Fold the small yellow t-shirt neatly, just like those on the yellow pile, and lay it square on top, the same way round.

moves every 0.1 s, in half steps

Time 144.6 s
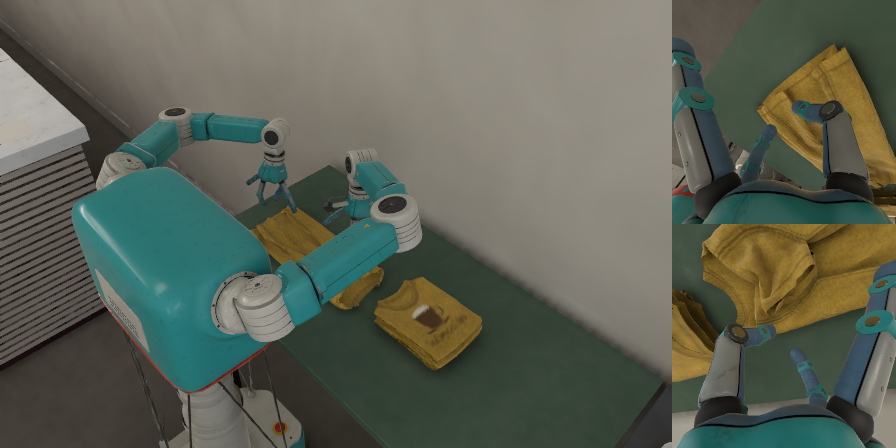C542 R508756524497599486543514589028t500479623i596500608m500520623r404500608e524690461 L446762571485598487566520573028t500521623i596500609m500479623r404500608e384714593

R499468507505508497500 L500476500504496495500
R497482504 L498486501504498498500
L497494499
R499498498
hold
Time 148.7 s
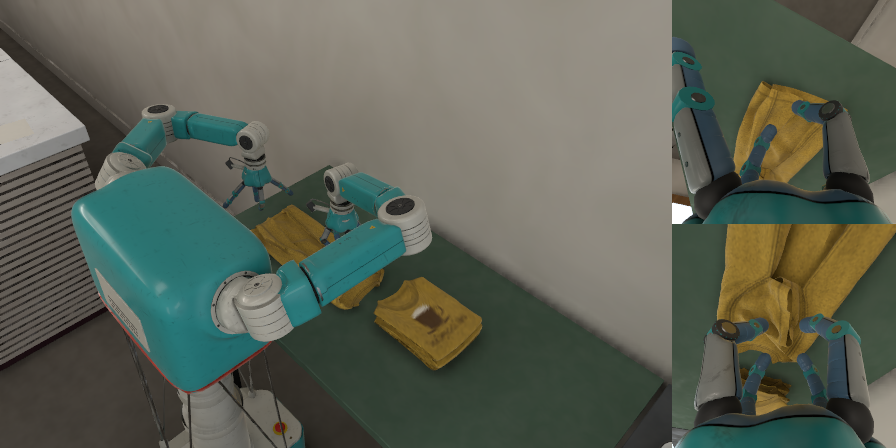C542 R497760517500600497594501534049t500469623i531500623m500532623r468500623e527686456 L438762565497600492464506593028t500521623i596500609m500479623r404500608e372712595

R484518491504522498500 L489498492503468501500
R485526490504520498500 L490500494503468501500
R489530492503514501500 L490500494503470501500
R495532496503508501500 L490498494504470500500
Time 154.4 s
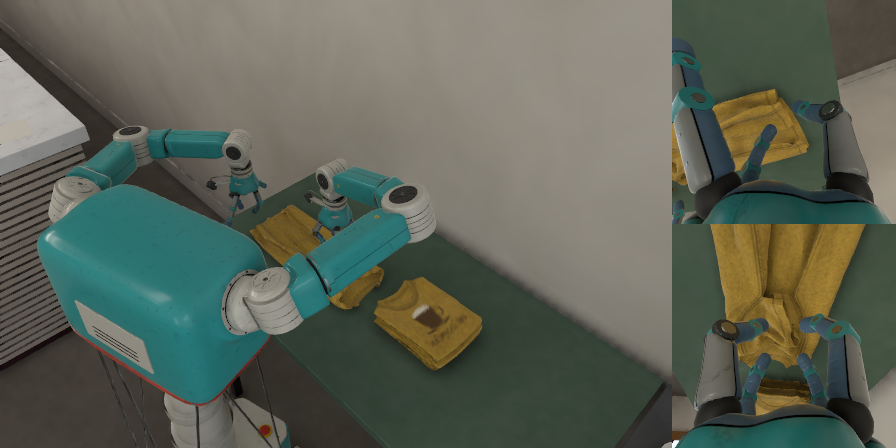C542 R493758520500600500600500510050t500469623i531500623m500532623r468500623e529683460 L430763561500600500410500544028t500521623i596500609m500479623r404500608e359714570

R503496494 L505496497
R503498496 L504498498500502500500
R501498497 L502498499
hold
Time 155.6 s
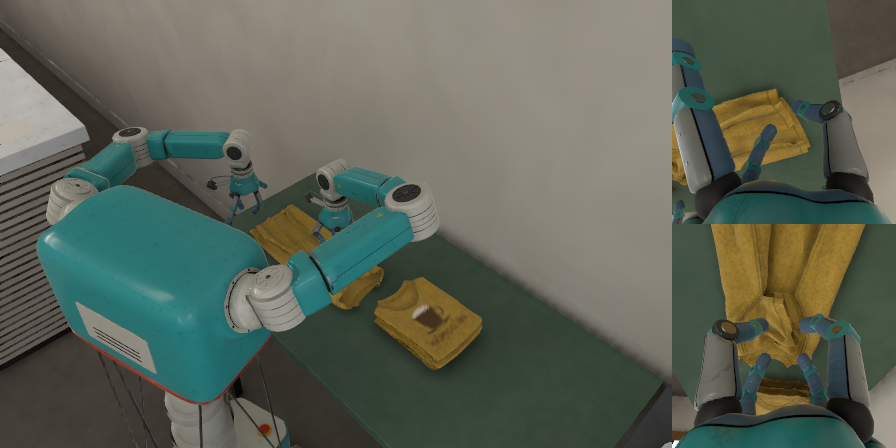C542 R493758519500600500599500510050t500469623i531500623m500532623r468500623e531683462 L430763561499600500410500545028t500521623i596500609m500479623r404500608e359714568

R507498483 L511498492500504500500 B502502517
R510498481500504500500 L516498492500504500500 B502502519
R511498478500506500500 L519498490500506500500 B502503520
R511496474500508500500 L521496489500508500500 B502504521
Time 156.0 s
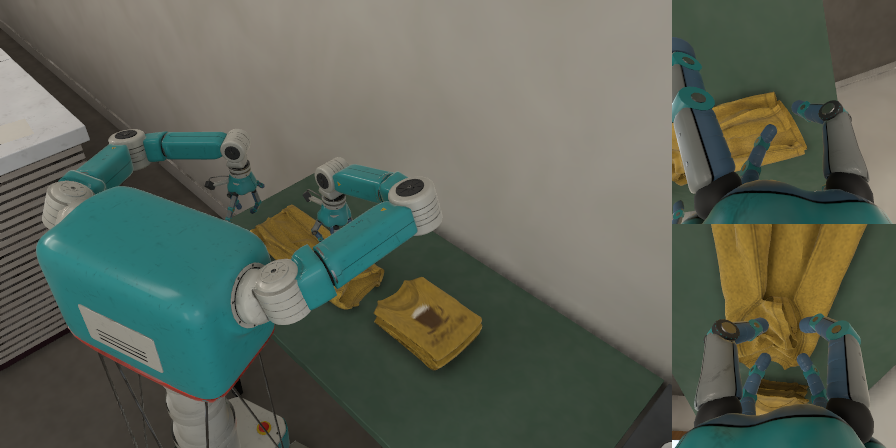C542 R492758521500600500599500512050t500469623i531500623m500532623r468500623e533682465 L429763561499600500410500543028t500521623i596500609m500479623r404500608e357714566

R513498473500508500500 L524496490500508500500 B502505521
R516498471500508500500 L526498489500508500500 B502506522
R517498468500508500500 L527498488500508500500 B503507523
R515498467500508500500 L527496488502508499500 B503508523
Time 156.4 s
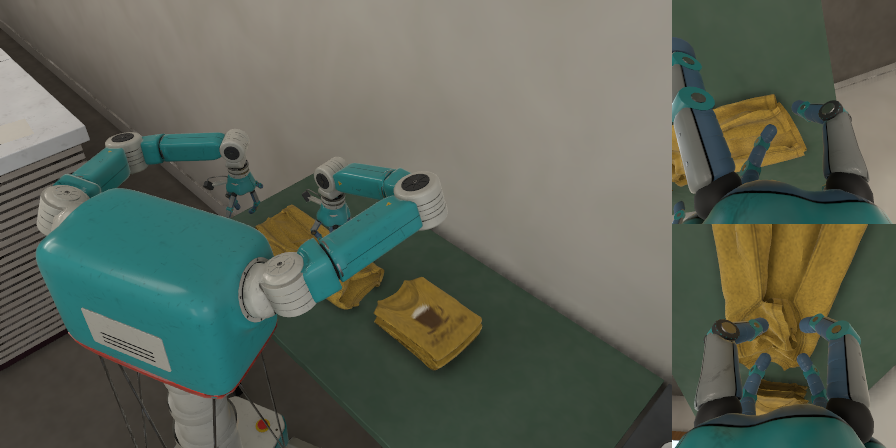C542 R492758521500600500599500513050t500469623i531500623m500532623r468500623e536682469 L427763561499600499409499542028t500521623i596500609m500479623r404500608e356714562

R515498469500510500500 L530498489502508499500 B503509522
R517496468500510500500 L529496487500510500500 B504510523
R515496469500508500500 L527496486500510500500 B504511522
R515498469500508500500 L528498490500508500500 B504512519
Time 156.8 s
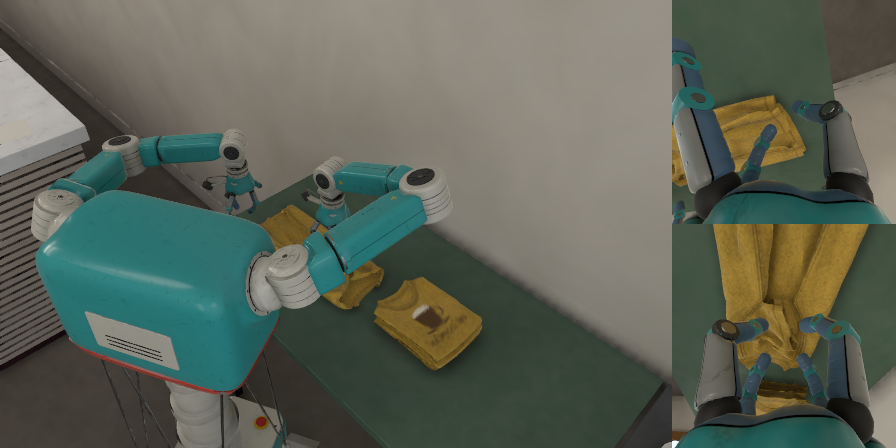C542 R491758521500600500599500513050t500469623i531500623m500532623r468500623e540681472 L427763561499600500409499542028t500521623i596500609m500479623r404500608e356714558

R517498468500510500500 L529496487500508500500 B504513519
R514496470500508500500 L527496488500508500500 B504514517
R513496473500508500500 L526498489500508500500 B504514515
R512498476500506500500 L522498491500506500500 B504515513
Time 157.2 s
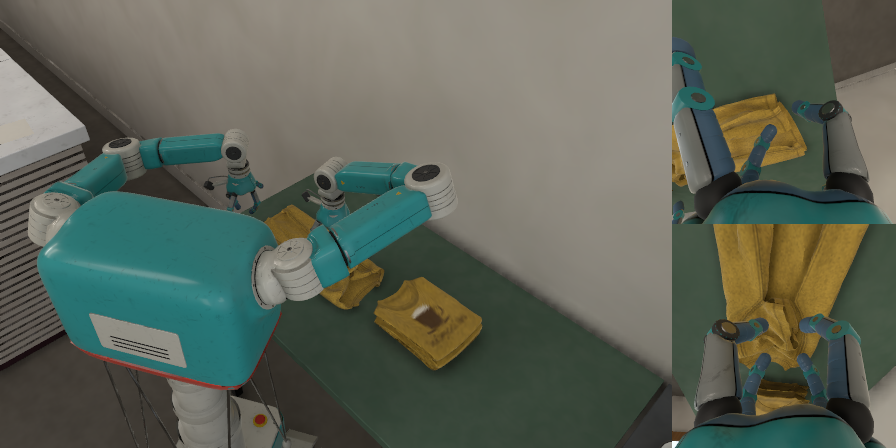C542 R492758521500600500599500513050t500469623i531500623m500532623r468500623e542680474 L428763561499600500409499542028t500521623i596500609m500479623r404500608e357714555

R513498477500506500500 L520498492502506499500 B503516511
R509498479500506500500 L517496493502506499500 B503516509
R507496483 L511496492500504500500 B503517509
R503498489499502498500 L509498495500504500500 B502517506
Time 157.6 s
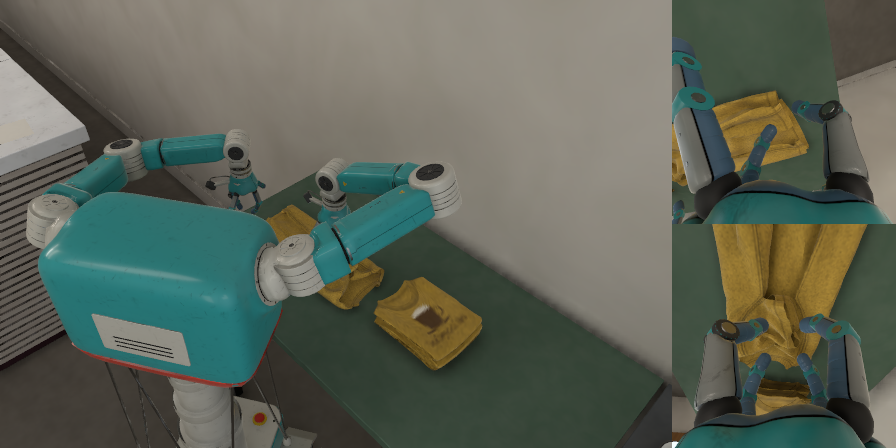C542 R493758520500600500599500511050t500469623i531500623m500532623r468500623e544680474 L430763561499600500410499544028t500521623i596500609m500479623r404500608e358713553

R503498489499504498500 L509498495
R504496491 L507496496500502500500
L504498498
R501498497
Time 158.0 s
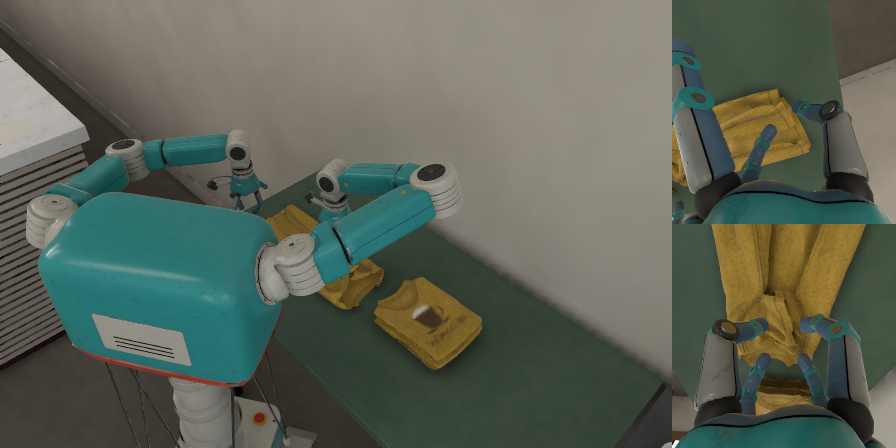C542 R493758519501600499600499510050t500469623i531500623m500532623r468500623e545680474 L431763560499600500411499545028t500521623i596500609m500479623r404500608e359713552

R500498496 L501496497
R500498496500502500500 L503496496
R501496497
L500498500500502500500
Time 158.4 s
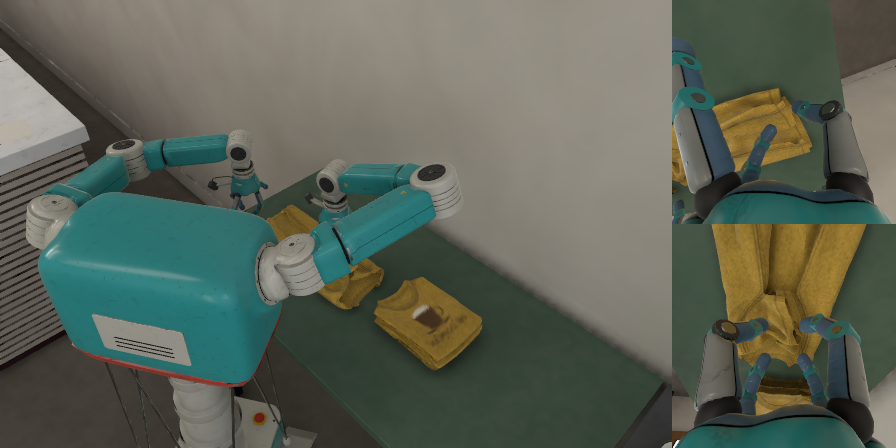C542 R494758518501600499600499509050t500469623i531500623m500532623r468500623e545680474 L431763560499600500411499545028t500521623i596500609m500479623r404500608e360713552

hold
R499498498
Rt500502500i516500503m500498500r485500503 B500500500
R497498504t500505500i565500485m500496500r435500485
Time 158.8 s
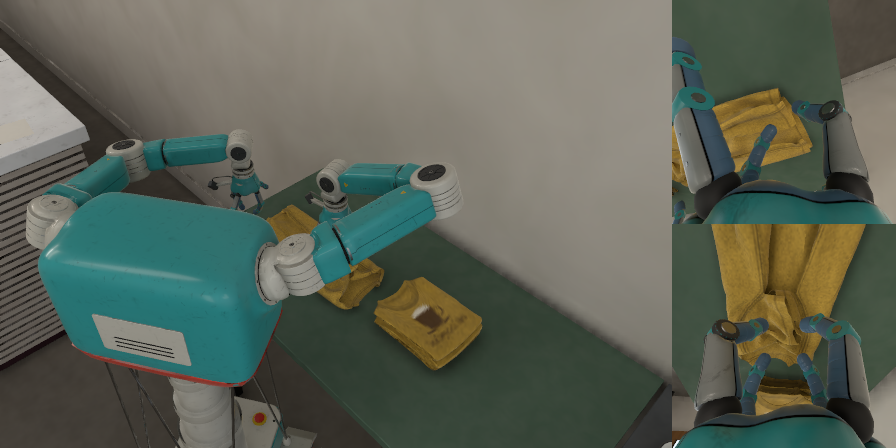C542 R493758518501600499600499509049t500469623i534500624m500532623r466500624e545680473 L431763560499600499411499546028t500521623i596500609m500479623r404500608e360713552

R495496507500502500500
R492496515500504500500t500505500m500496500 L501500497
R490498519500506500500t500505500m500496500
R489496522500508500500m500496500 L502500499
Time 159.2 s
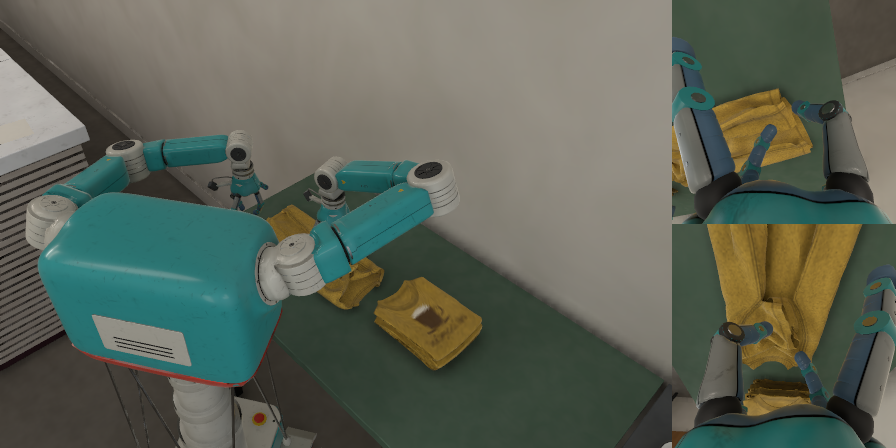C542 R492758521501600499600499506038t500476623i594500610m500527623r405500610e543680477 L431763560499600500411499546028t500521623i596500609m500479623r404500608e360713552

R487496527500508500500t500502500m500496500
R484498533502508499500t500504498i500500501m500494498r501500500 L500500500
R481498537503508501500t500500501i501500500m500499500r500500499
R480496540501510502500t500502499m500497499r500500501 L499500498
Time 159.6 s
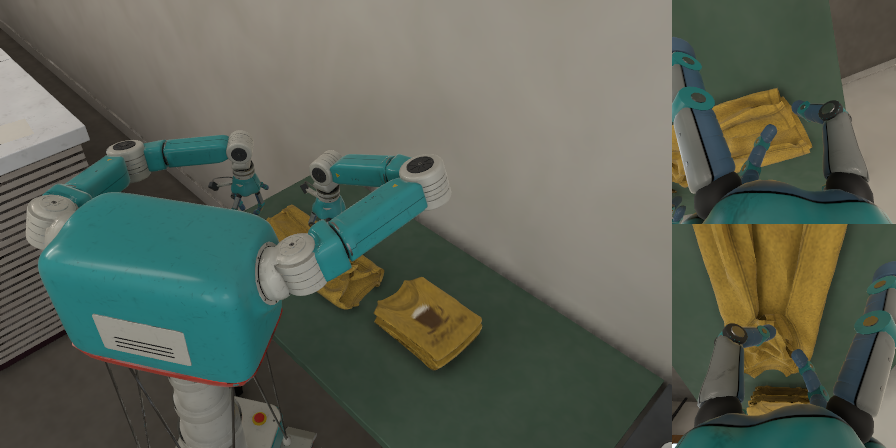C542 R489758529501600500600499500029t500479622i596500608m500522622r405500609e540681483 L431764561499600500411499545028t500521623i596500609m500479623r404500608e360714552

R479498542500512500500t500506498i497500503m500492497r501500501 L501500497
R477498546500512500500t500499500i499500500m500501501r500500501 L500500500
R473496548500512500500i501500499r499500500 L500500500
R472496551502514499500 L499500498
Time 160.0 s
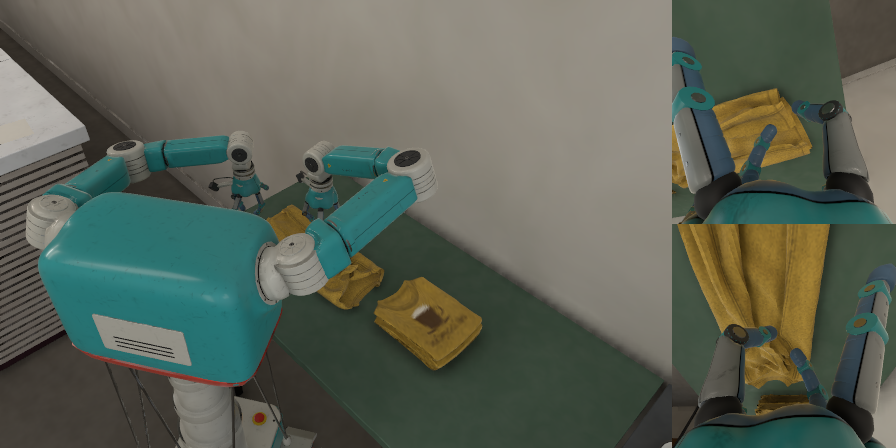C542 R484758539500600499600500491028t500479622i594500611m500521622r404500609e534683492 L431764561499600500411499545028t500521623i596500609m500479623r404500608e360714552

R472496551503514501500i503500497m500502501 L499500498
R471498552503514501500 L500500500
R469498553500514500500r499500499 L502502499
R469498553500514500500i503500497e453506540
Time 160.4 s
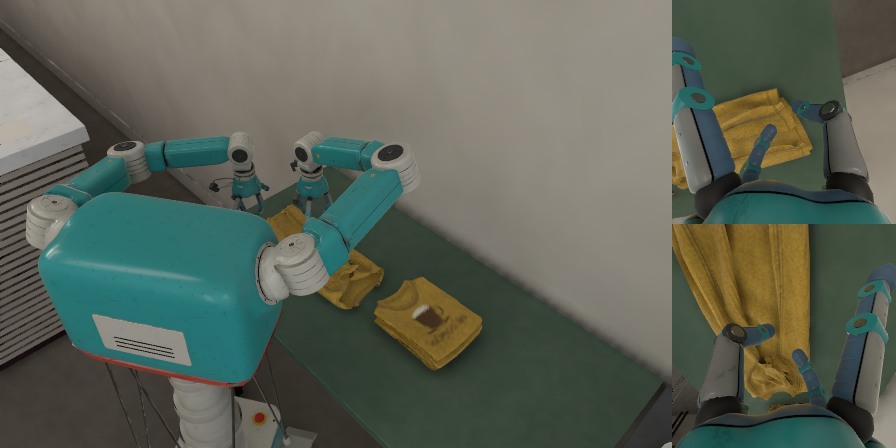C542 R478758550500600500598500481032t500478623i594500611m500523623r405500609e525685501 L431765561499600500411499545028t500521623i596500609m500479623r404500608e360714552

R467498553503512501500e451504540 L499500498
R467500553503512501500 L499500498
R466502552500512500500 L500502500501498497500
R465506550500512500500
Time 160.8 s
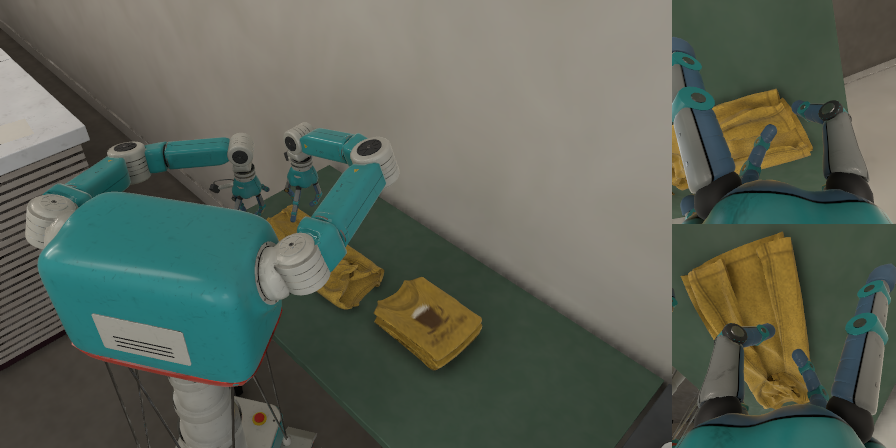C542 R470759563500600499596500471032t500478623i594500611m500523623r405500610e514687509 L432766561500600500411500545028t500521623i596500609m500479623r404500608e360715552

R467506549502510499500 L500500500
R470506543502510499500
R471506540502510499500 L499500498
R474508536500508500500 L499500498
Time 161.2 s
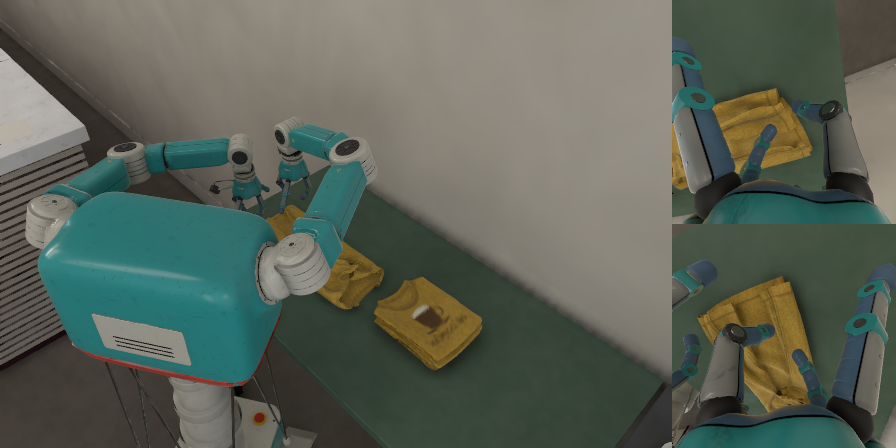C542 R463761573500600500593500463032t500478623i594500611m500523623r405500610e503691515 L432767561500600500411500545028t500521623i596500609m500479623r404500608e360715552

R477508533500508500500
R481508528503508501500 L502500499
R484510525503506501500
R485512519502506499500 L499500498
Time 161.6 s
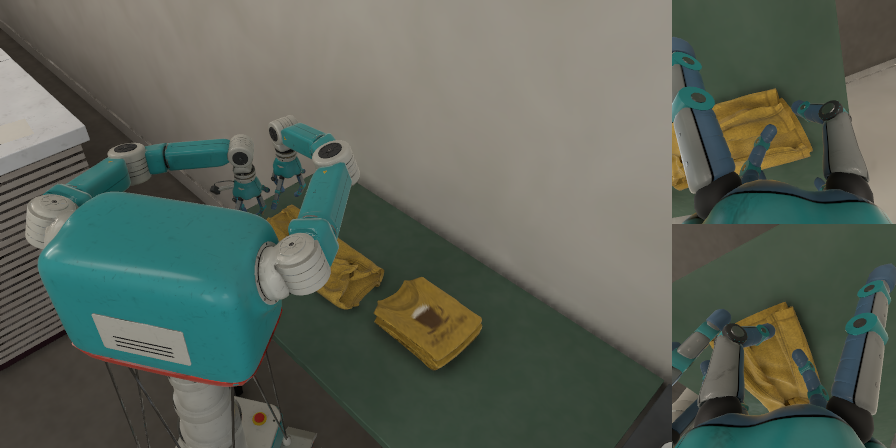C542 R459764580499600500591500458032t500478623i594500611m500523623r405500610e493696518 L432767561500600500411500545028t500521623i596500609m500479623r404500608e360715552

R487514514
R491512509500502500500
R495510507500502500500 L502498499
R496504505500502500500
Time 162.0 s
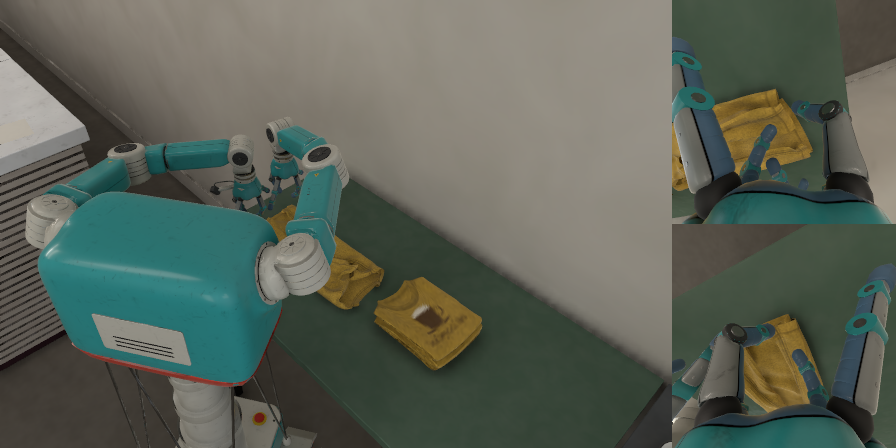C542 R457767583500600500590500456032t500478623i594500611m500523623r405500610e488699519 L432767561500600500411500545028t500521623i596500609m500479623r404500608e360715552

R498500501 L499498498
hold
hold
R501500497 L501500497
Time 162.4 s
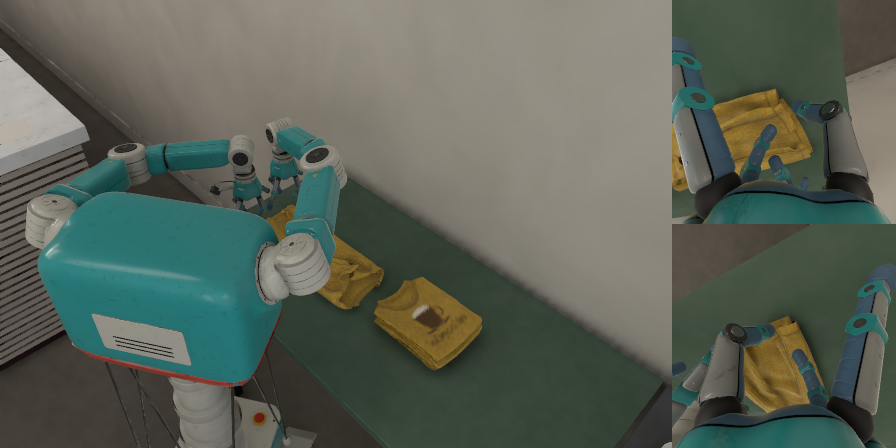C542 R456767583500600500589500455032t500478623i594500611m500523623r405500610e487699519 L432768561500600500411500545028t500521623i596500609m500479623r404500608e360716552

R500504496 L501504497
R499508494 L503510496
R499512494 L504514495
R502518495 L506518495
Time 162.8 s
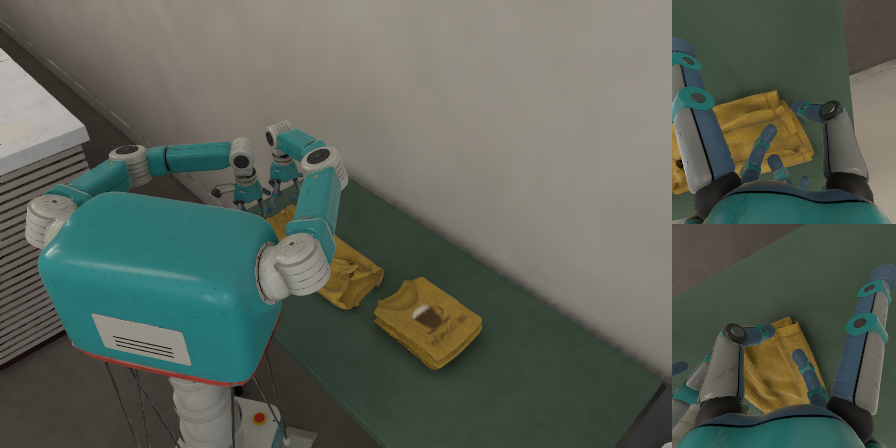C542 R456770582500600500589500455032t500478623i594500611m500523623r405500610e488700519 L433770561500600500411500545028t500521623i596500609m500479623r404500608e361717551

R501522493 L506520495
R501524493 L504522495
R501524493 L504524495
R500522496 L503524496
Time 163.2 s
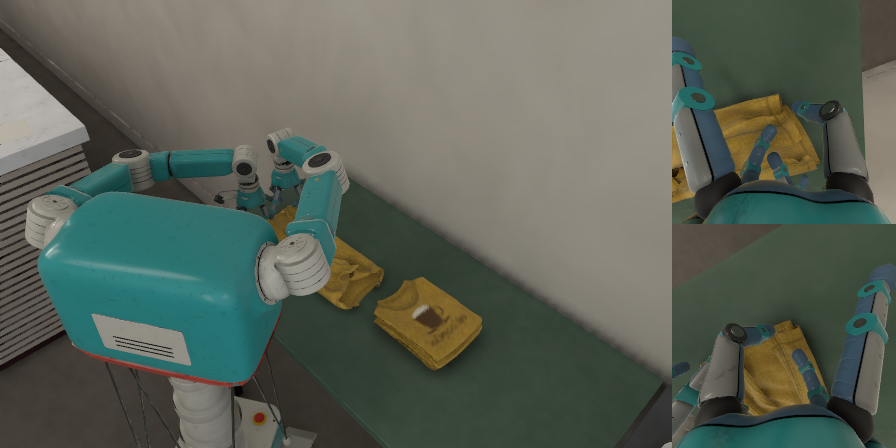C542 R457775581500600500589500455032t500478623i594500611m500523623r405500610e488703519 L434776560500600500411500545028t500521623i596500609m500479623r404500608e362720550

R501522497 L501522497
R501520497 L501518497
R501516497 L501516497
R501510497 L499510498
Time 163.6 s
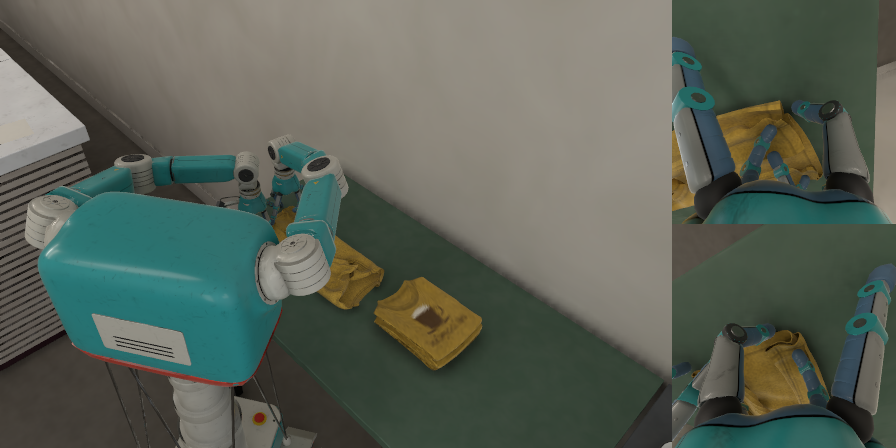C542 R457780581500600500589500455032t500478623i594500611m500523623r405500610e487706518 L434780560500600500411500545028t500521623i596500609m500479623r404500608e363722549

R499506498 L499506498
R499504498 Lm500500501
hold
hold
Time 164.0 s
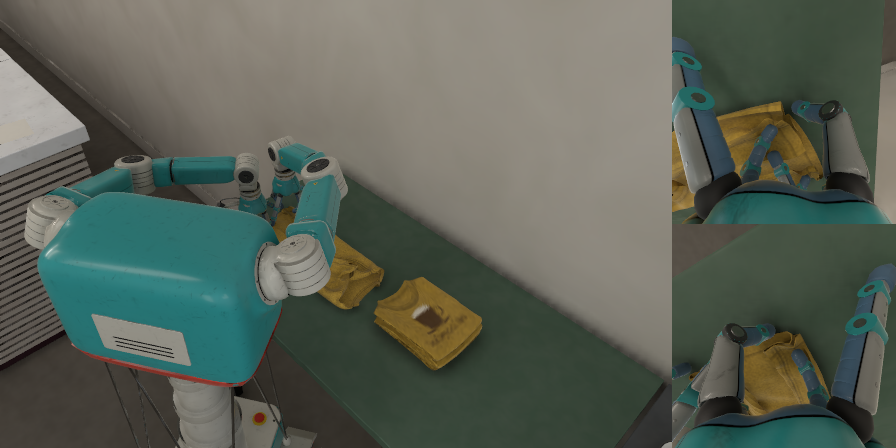C542 R457781581500600500589500455031t500478623i594500611m500522622r405500610e487707518 L434781560501600500411501545027t500521623i596500609m500480622r404500608e363723549

Rt500504500i502500498m500497501 Lt500495500m500503501
Lm500503501
R499502498t500504500m500497501 L499504498t500495500m500503501
Rt500504500m500496500 Lt500495500m500504501
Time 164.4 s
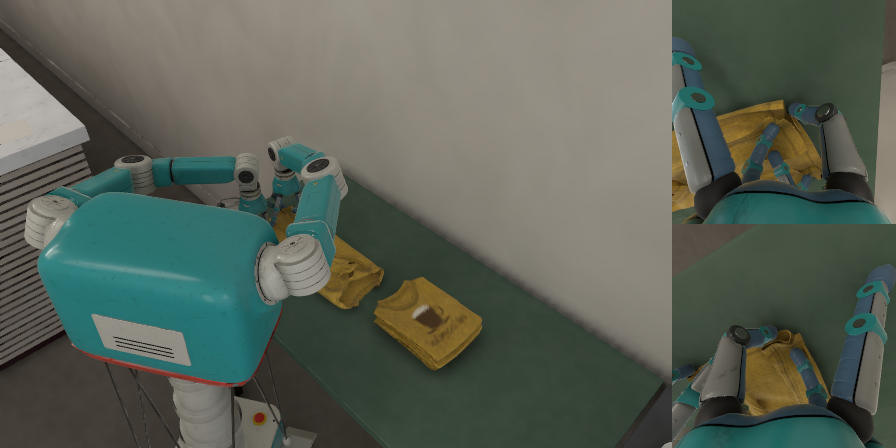C542 R457781581500600500589500455024t500481623i593500611m500519622r405500610e487707518 L435781560501600500411501545019t500516623i596500609m500484622r404500608e363723549

Rt500504500i503500497 Lt500495500m500503501
Rt500504500m500497501 Lt500495500m500503501
Rt500504500m500497501 Lt500494500m500503501
Rt500504500 Lt500494500m500503501
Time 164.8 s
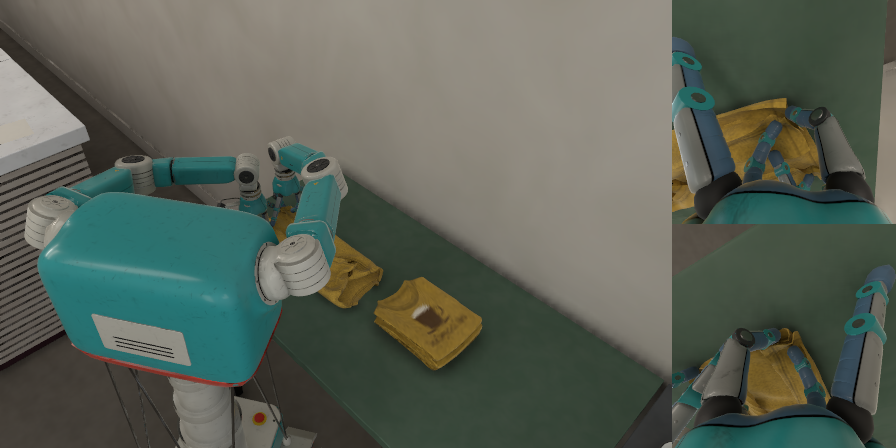C542 R457781581500600500589500455016t500486623i593500611m500515622r405500610e487707518 L435781559501600500411501545010t500511624i596500609m500488622r404500608e363723549

Rt500504500m500497501 Lt500494500m500503501
Rt500505500m500497501 Lt500493499m500498501
Rt500505500m500497501 Lt500493499
Rt500505500m500496501 Lt500493499
